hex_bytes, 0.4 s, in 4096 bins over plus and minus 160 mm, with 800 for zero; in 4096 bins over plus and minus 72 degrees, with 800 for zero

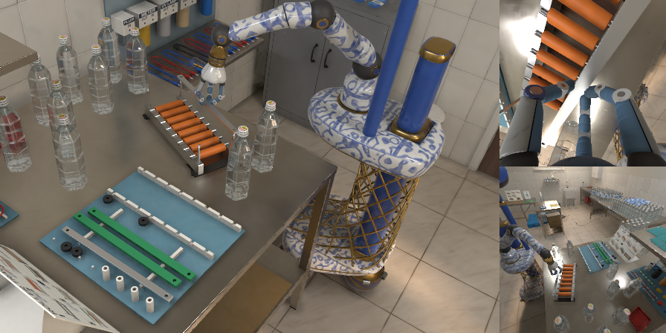R -54 1061 1547, -15 98 -10, 82 18 55, 12, tips 0 -22 146, 6 8 141, -6 8 141. Base. Camera 1200, 6 66 75, 100 -9 0

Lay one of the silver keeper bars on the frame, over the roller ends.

80D80D85E800800800FFF800800800800800800800800800800800800
